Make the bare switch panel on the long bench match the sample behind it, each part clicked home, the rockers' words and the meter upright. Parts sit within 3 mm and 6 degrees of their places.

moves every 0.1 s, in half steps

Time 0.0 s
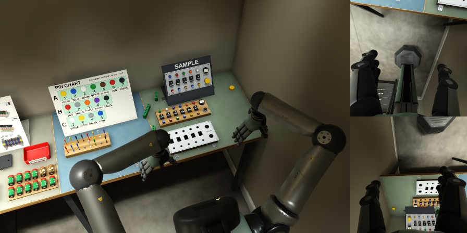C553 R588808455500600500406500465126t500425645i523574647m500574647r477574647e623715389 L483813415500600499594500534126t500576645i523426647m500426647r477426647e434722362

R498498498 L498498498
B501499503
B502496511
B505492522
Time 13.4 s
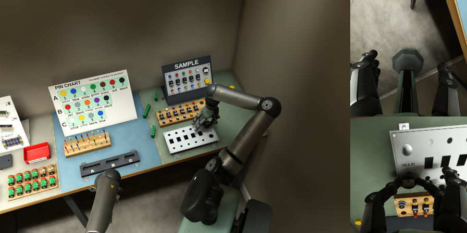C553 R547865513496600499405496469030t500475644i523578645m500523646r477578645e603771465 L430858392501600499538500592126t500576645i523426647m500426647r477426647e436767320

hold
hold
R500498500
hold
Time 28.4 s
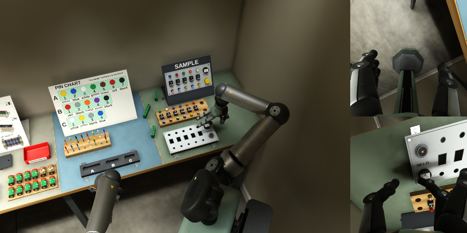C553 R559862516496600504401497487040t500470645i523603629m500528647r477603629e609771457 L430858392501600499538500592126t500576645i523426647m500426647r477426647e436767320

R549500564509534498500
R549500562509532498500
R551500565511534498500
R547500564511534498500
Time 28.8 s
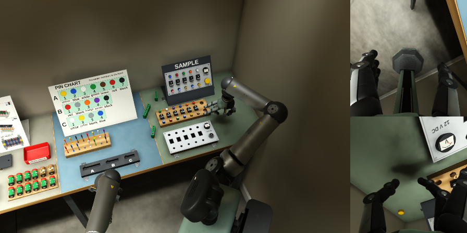C553 R570863530499599511401498513040t500470645i523603629m500528647r477603629e608772460 L430858392501600499538500592126t500576645i523426647m500426647r477426647e436767320

R549500562509534496500
R549498562509532496500
R549500562509532498500
R549500564511534498500
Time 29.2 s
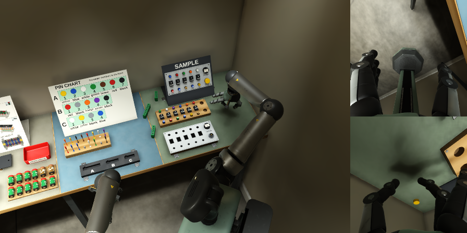C553 R581863545504599516407498537040t500470645i523603629m500528647r477603629e606774465 L430858392501600499538500592126t500576645i523426647m500426647r477426647e436767320

R547500566511534498500
R542498567509532498500
R534498575507528497500
R523498581507522497500
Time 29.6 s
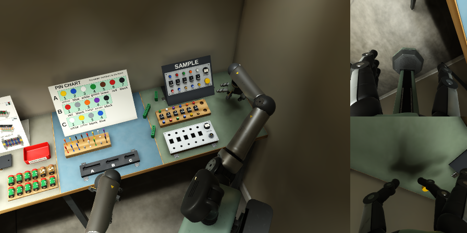C553 R589863561510598520418497557040t500470645i523603629m500528647r477603629e599778473 L430858392501600500538500592126t500576645i523426647m500426647r477426647e436767320

R512500583504512499500
R506498583
R502498572
R500498553
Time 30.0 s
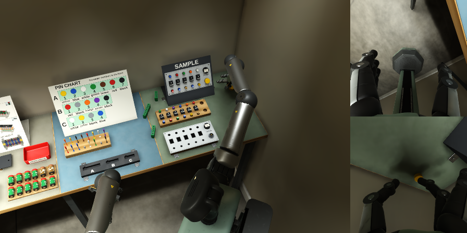C553 R590864578511597520420497559040t500470645i523603629m500528647r477603629e583786487 L430858392501600499538500592126t500576645i523426647m500426647r477426647e436767320

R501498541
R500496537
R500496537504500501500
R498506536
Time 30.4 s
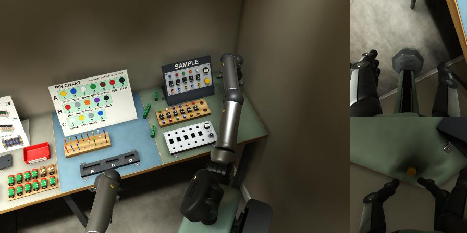C553 R590864587510597521420496559040t500470645i523603629m500528647r477603629e570792494 L430858392501600499538500592126t500576645i523426647m500426647r477426647e436767320

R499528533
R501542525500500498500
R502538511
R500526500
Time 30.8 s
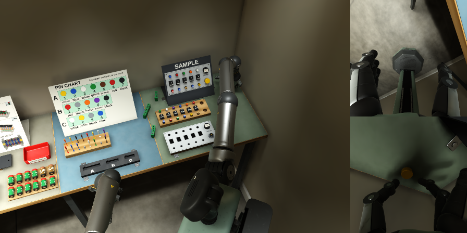C553 R590872592511597520420497560040t500470645i523603629m500528647r477603629e565800497 L430858392501600499538500592126t500576645i523426647m500426647r477426647e436767320

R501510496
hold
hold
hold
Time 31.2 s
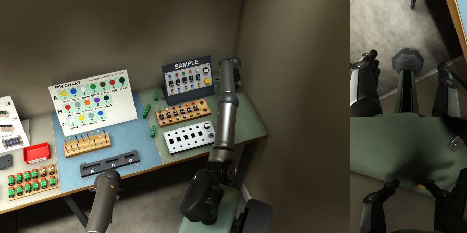C553 R590873592511597521420496559040t500470645i523603629m500528647r477603629e565801497 L430858392501600499538500592126t500576645i523426647m500426647r477426647e436767320

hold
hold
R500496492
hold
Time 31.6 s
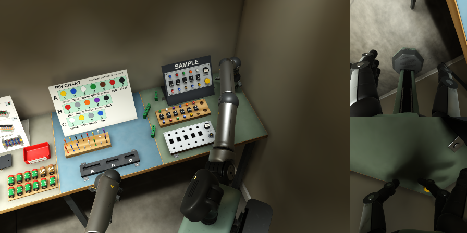C553 R590873592511597521420496559040t500470645i523603629m500528647r477603629e566800497 L430858392501600499538500592126t500576645i523426647m500426647r477426647e436767320

R501496494
hold
hold
R500482492
R496466489
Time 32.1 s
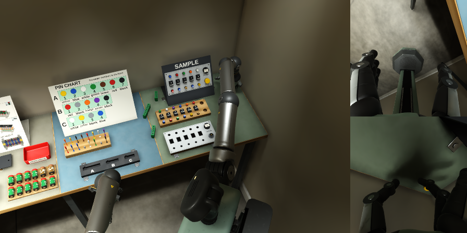C553 R590871591511597521420496559040t500470645i523603629m500528647r477603629e566800497 L430858392501600499538500592126t500576645i523426647m500426647r477426647e436767320

R491454484
R488454479
R488460479
R492472482
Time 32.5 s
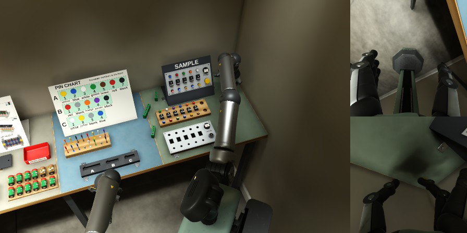C553 R587862588511597521420496559040t500470645i523603629m500528647r477603629e567793495 L430858392501600499538500592126t500576645i523426647m500426647r477426647e436767320

R496486489498500502500
R499494494
hold
hold
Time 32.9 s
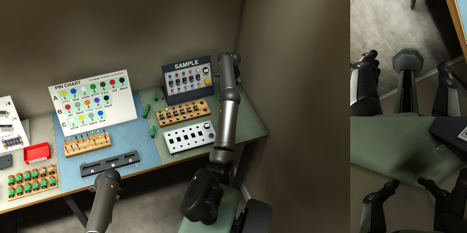C553 R587861588511597520420496559040t500470645i523603629m500528647r477603629e566792495 L430858392501600499538500592126t500576645i523426647m500426647r477426647e436767320

R507502506504496499500t500502500m500498500
R511506515509490498500t500506500m500495500
R512510519513484495500m500495500
R510510519518478494500t500506500m500495500
